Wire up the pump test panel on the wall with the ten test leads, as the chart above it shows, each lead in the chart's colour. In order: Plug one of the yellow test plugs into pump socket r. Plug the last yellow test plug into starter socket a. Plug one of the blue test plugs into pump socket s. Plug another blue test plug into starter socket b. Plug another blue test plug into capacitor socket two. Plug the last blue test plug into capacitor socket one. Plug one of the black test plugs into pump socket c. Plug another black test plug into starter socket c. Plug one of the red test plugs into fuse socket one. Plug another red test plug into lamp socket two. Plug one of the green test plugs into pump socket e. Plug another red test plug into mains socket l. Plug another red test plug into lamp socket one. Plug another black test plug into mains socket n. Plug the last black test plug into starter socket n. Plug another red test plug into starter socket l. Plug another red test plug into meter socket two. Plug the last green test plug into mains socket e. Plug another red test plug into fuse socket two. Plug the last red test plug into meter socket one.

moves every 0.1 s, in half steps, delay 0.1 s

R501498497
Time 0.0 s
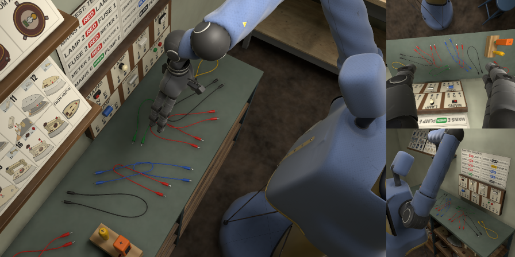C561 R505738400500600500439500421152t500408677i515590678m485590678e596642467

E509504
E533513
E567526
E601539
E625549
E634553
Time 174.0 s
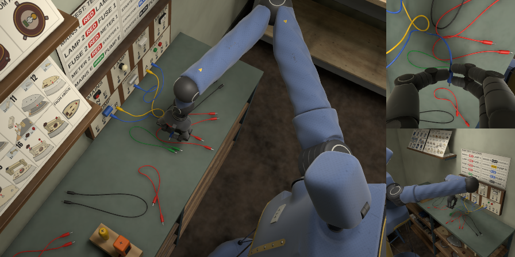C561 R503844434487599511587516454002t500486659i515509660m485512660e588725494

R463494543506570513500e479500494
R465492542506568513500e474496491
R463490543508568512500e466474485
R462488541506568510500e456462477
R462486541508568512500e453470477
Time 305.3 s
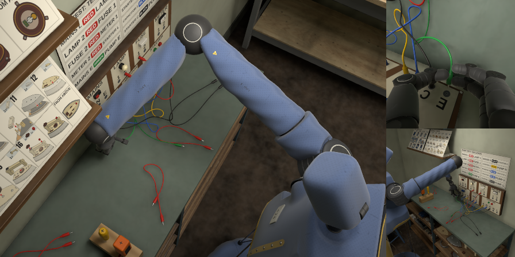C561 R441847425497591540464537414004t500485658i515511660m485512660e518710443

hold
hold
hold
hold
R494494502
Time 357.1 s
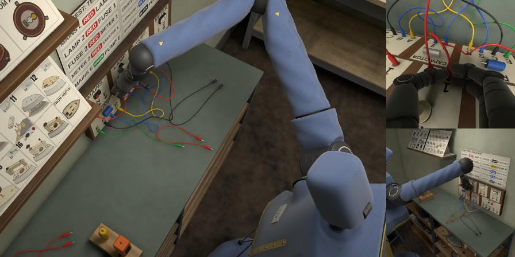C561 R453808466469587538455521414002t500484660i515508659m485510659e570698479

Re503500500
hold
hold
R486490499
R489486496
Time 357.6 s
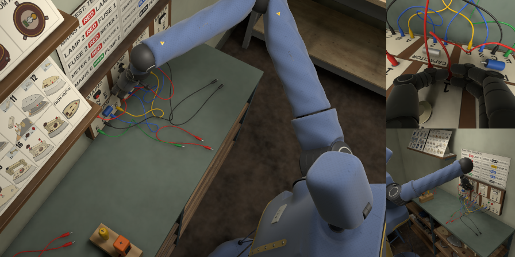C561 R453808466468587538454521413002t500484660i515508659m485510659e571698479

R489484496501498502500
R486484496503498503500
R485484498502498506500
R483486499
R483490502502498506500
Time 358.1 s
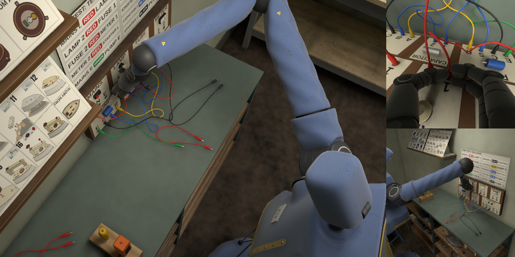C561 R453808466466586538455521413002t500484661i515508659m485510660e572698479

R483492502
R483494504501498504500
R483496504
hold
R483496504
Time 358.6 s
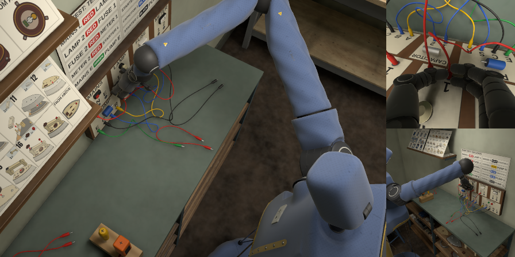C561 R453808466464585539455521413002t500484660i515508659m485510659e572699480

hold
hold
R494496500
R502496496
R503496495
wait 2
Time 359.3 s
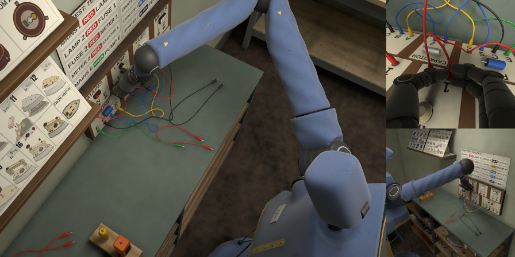C561 R453808466464585539454521413002t500484661i515508659m485510659e573699480

Rt500519487i500489494m500486493
Rt500509493i500499497m500496497
Rt500497499i500510501m500508500
Rt500493498i500513501m500512500
Rt500491499i500513501m500513501
Ri500507501m500507501
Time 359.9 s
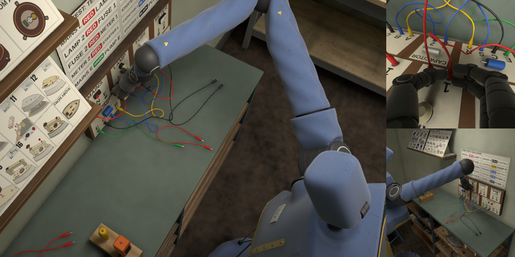C561 R453808465464585539455521413015t500480659i515517660m485518659e574699480

Rt500498500
hold
Ri500499500
hold
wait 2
R511482488
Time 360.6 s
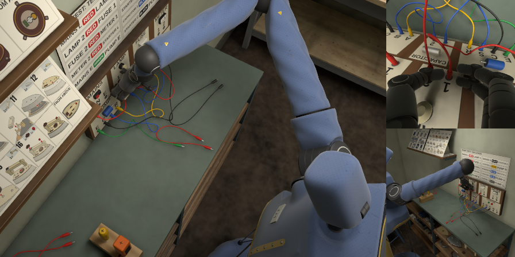C561 R453808465464585539455521413023t500477659i515521660m485522660e574699480

R521466479
R536456468e523478499
R548454464e531474499
R565454462495504497500e540478503
R582456469486512493500e555488511
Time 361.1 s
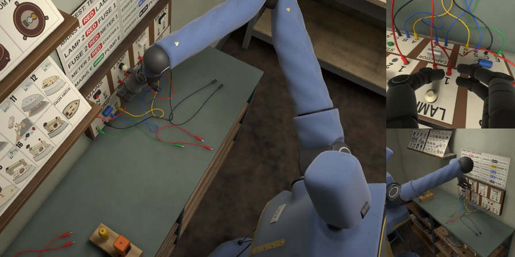C561 R464798458464585538454520413023t500477659i515521660m485522660e581693480

R598460491473524487500e576502524
R610468513461534483500e593518533
R614490536461544486500e597536538
R608516551467552489500e588542534
R599542562475558490500e574530523
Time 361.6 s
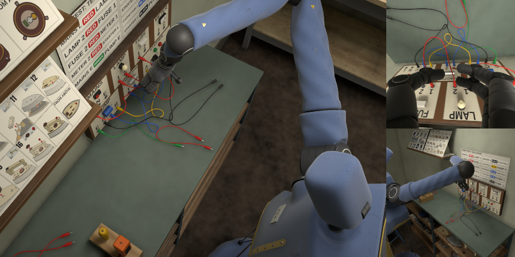C561 R492795463481596521429502429023t500477659i515521660m485522660e605697488

R589556566482560492500e562530520
R582564567489562494500e555548524
R582568569490562495500e555562526
R583570571492560497500e556566525
R580570571492560497500e559566523
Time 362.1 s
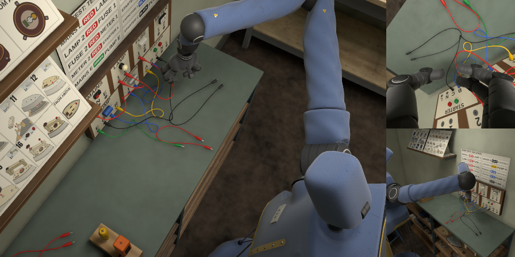C561 R514812482495599515403499477023t500477659i515521660m485522660e621709494

R582570569493560498500e561570518
R580568568493560498500e567572516
R579566569493558501500e569572512
R579568569493558501500e570570508
R578568568494558502500e572572504
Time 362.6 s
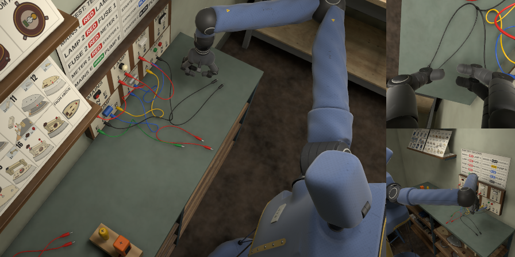C561 R535831501502600507405500531023t500477659i515521660m485522660e640728498

R578566568494556502500e569576501
R571560560495552504500e568570496
R564556553497546503500e561562494
R554550543497538503500e546562495
R546544537498532501500e540550494
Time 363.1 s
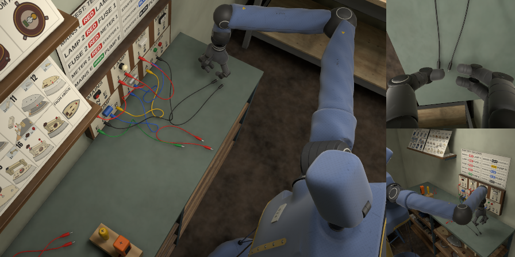C561 R553848517501600501428500570023t500477659i515521660m485522660e656746497

R535538528500526503500e530538495
R523530520500518503500e520524496
R514524509501510502500e510514499
R507518502e502508499
Re498504501
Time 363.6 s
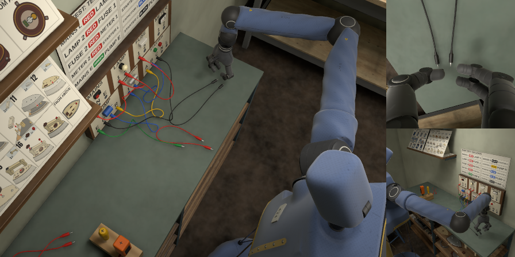C561 R558857522500600500439500580023t500477659i515521660m485522660e662752496

hold
R500496497
hold
hold
R493508492
R484518488
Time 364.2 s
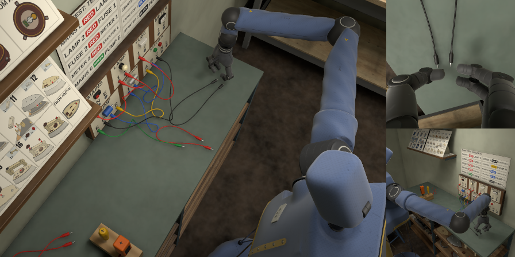C561 R558857522499600500439499579023t500477659i515521660m485522660e661752496

R478524484500498500500e471494509
R478526484e473498508
R483526486500498500500
R485524489
R489522494
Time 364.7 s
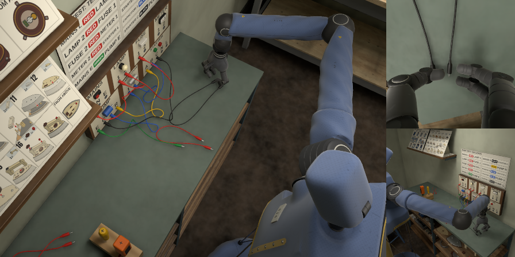C561 R553865518501600500438500579023t500477659i515521660m485522660e654750498

R493522501
R492516507
R492510509e486508505
R492506509
R495506507
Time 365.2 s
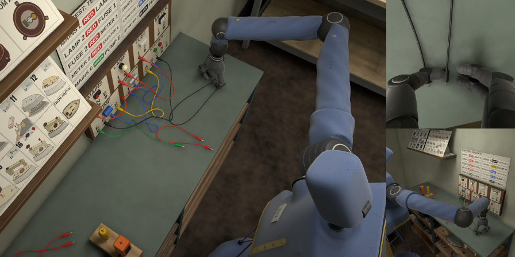C561 R550870520500600500438500579023t500477659i515521660m485522660e651751498

R495504504
R497504500
R499504498i500501500
Rm500500501
hold
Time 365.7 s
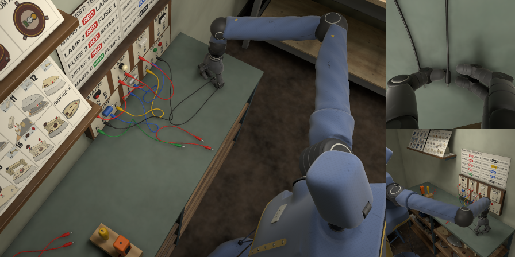C561 R549871521500600500438500579022t500477658i515521660m485521659e650751499

hold
Ri500502501
hold
hold
R500500497t500501501m500501501
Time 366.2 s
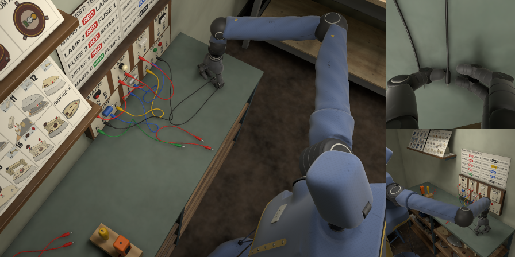C561 R549871521500600500438500579022t500477658i515521659m485521659e649751499

R499496496t500501502m500502502
R499500496
R500504497
hold
Rt500499501i500499500
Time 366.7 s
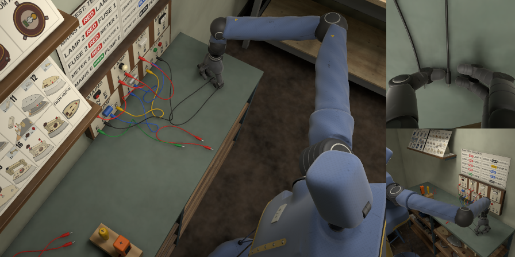C561 R549871521500600500438500579022t500478659i515522660m485521660e649751499

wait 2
Rt500504500i500495500m500495500
hold
Ri500495500
Rt500503500i500495500m500495500
Ri500495500
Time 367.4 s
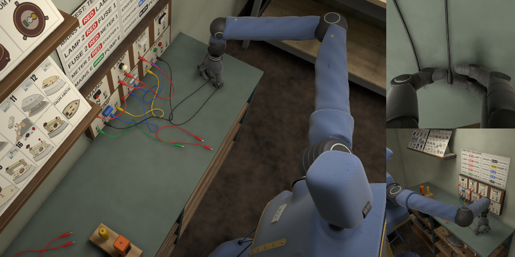C561 R549871521500600500438500579012t500481658i515516660m485516659e649751499

Rt500503501m500496501
Rt500503501i500496501m500496501
Rt500499501i500496501m500501501
Ri500495500
Ri500495500
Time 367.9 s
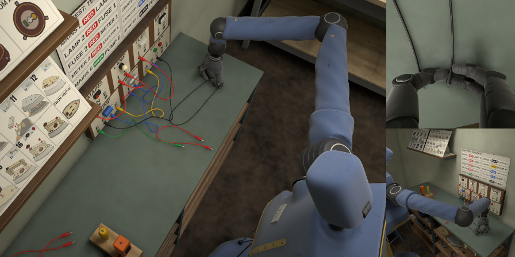C561 R549871521500600500438500579007t500483658i515511660m485513660e649751499

Rt500502500i500499500m500498500
Rt500505498i500498498m500496498
Rt500509496i500495497m500493497
Rt500509496m500493497
R502498496i500494497
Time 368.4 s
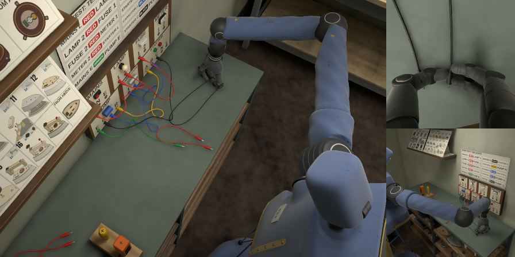C561 R549871521500600500438500579004t500485657i515510659m485512659e649751499

R502490496
R503482497t500508496i500493497m500493497
R502476496m500492497
R500472497
R500466497
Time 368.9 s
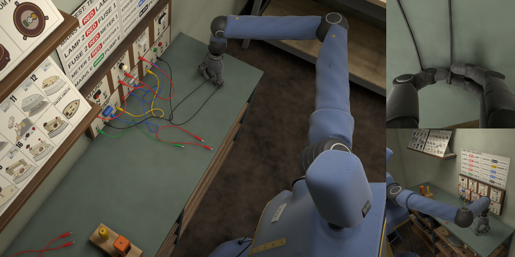C561 R549868521500600500438500579003t500485658i515510660m485512660e651751498

R500470497t500507497i500494497m500494497
Rt500504498i500496498m500496498
Rt500503499i500497499m500497499
hold
R500496497
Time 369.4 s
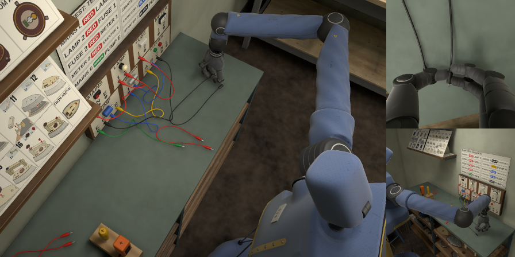C561 R549864521500600500438500579003t500485658i515509660m485512660e651750498

Rt500504498m500496498
Ri500496498
R500488494500498500500t500505498
R499472490500492500500m500495498
R496458483498484501500t500506497i500495498
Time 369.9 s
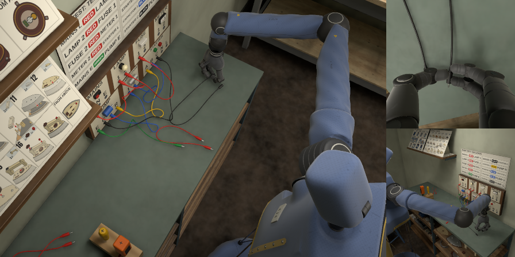C561 R549862520500600500436500577002t500485658i515509660m485511660e652750498

R492452473498476501500
R488450462498468501500
R483446453497460503500t500508496i500494497m500493497
R485450455496460501500
R487456461496466501500t500509495i500493496e490486501
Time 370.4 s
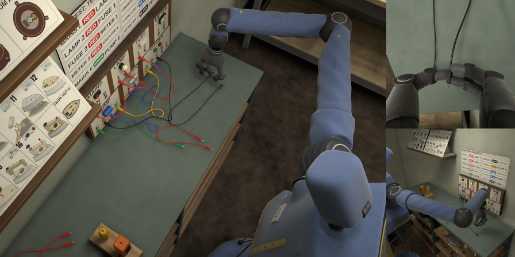C561 R545849511498600498416500555002t500486659i515509660m485511660e653749498

R488464465497472500500i500492496m500492496e490474501
R488466468497472500500e486474502
R484460461497468500500t500510494i500492495m500491495e483468502
R481452453497462500500e477458501
R477448449497460500500t500511493i500491494m500490495e474454501
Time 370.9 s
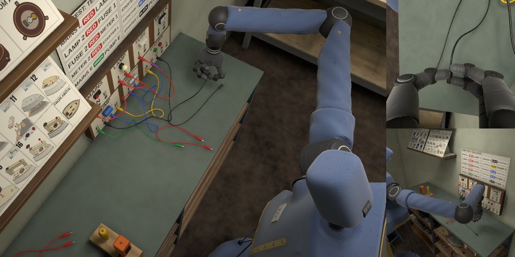C561 R541840501499600495404500528002t500486659i515508661m485511660e649741498

R469440440497454500500e463446500
R458430425497446500500e451430498
R448422413500442500500e438424496
R441422411503446500500e431426494
R438424411503450500500e426430491
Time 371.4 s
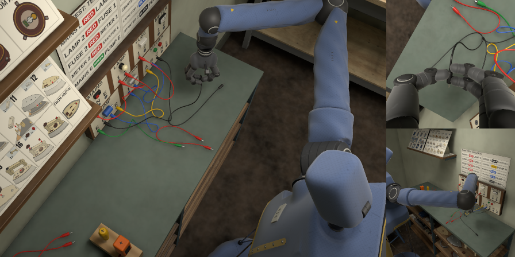C561 R530822482501600495402500481001t500486659i515508660m485511660e635723497

R437426412503452500500e424428486
R434434412504454505500e427436484
R428440409504456507500e432444483
R427452407502458511500e436454481
R423462405502460514500e444466485
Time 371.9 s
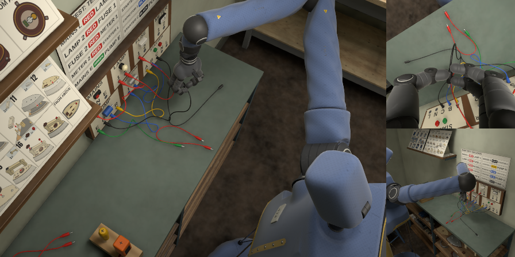C561 R512806460498600500418498443001t500486659i515508660m485511660e615704492

R422472404500464518500e451480490
R419486404498468523500e457492493
R417496408495470525500e463502497
R414500408492472528500e465512499
R411502413491474526500e464518502
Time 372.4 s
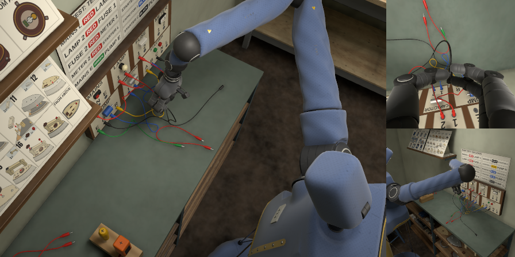C561 R489803435480598496440485421001t500486659i515508660m485511660e601699488

R409500423490476525500e462522502
R406498444490480522500e459522501
R404494472492486518500e460520500
R411496501495492512500e460518497
R419498523e465514496
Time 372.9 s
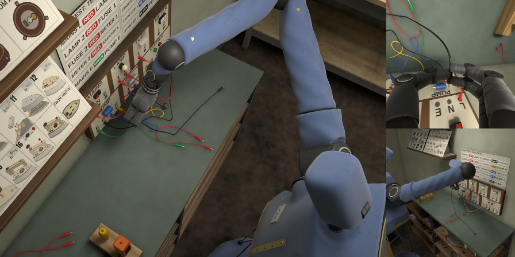C561 R465804424468594486457472414001t500486659i515508660m485511660e587701486

R428502531e465514496
R438510530e465516496
R447518522e468518496
R457522514500500503500e470518497
R467522510e475518498
